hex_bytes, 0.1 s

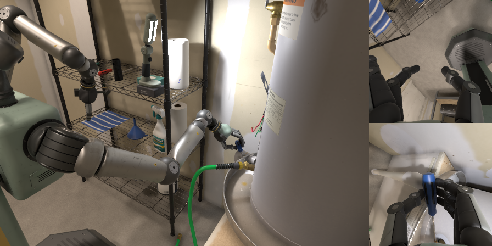R 265 671 997, 74 67 3, 67 -74 6, 18, tips 0 -19 144, 23 16 146, 0 17 146, -23 17 146. L -448 489 990, -25 95 19, 35 27 -90, 45, tips 0 33 145, 23 -103 129, 0 -30 146, -23 -101 131. Camera 1355, 0 48 88, 100 0 0

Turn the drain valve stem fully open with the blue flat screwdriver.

8027F98047217FC7F0F9A800800800800800800800800800800800800800800800800800800A3D800800800800800800800800800800800800
